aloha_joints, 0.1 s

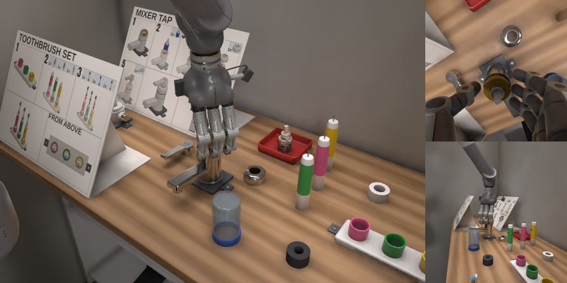R joints 23 38 5 104 -16 44 112, 575 -179 116, 0 0 -100, -76 -66 0, 57, tips 0 -41 176, 30 38 178, 0 39 178, -30 38 178. Torso joints 864. Base. Camera -111 -482 616, 76 33 -56, 38 -93 -2
[0.401, 0.672, 0.084, 1.809, -0.286, 0.771, 1.959, 0.37, 0.000, -0.041, 0.176, 0.030, 0.038, 0.178, 0.000, 0.039, 0.178, -0.030, 0.038, 0.178, 0.864, 0.000, 0.000, 0.000]

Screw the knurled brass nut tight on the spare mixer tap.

[0.444, 0.674, 0.133, 1.811, -0.336, 0.772, 1.766, 0.38, 0.000, -0.042, 0.175, 0.030, 0.038, 0.178, 0.000, 0.039, 0.178, -0.030, 0.038, 0.178, 0.864, 0.000, 0.000, 0.000]
